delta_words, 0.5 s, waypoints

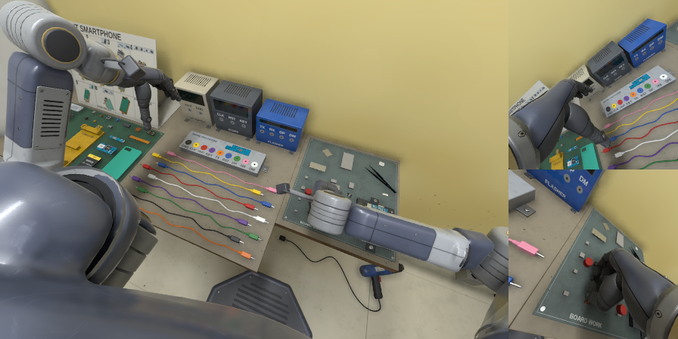R 180 571 260, 0 100 0, 45 -1 89, 4, tips 17 33 106, 18 61 107, 6 43 74, -10 40 66, -22 39 60. L -229 336 407, 0 100 0, -37 0 -93, 96, tips 15 12 123, 21 -106 124, 4 -106 125, -13 -107 122, -28 -104 102. Base. Camera 572, 0 83 56, 100 0 0

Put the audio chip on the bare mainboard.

R right 0 close 4t500505500i501492500m500500500r500500500l500500500 L right 0 tipaway 0 B500500500
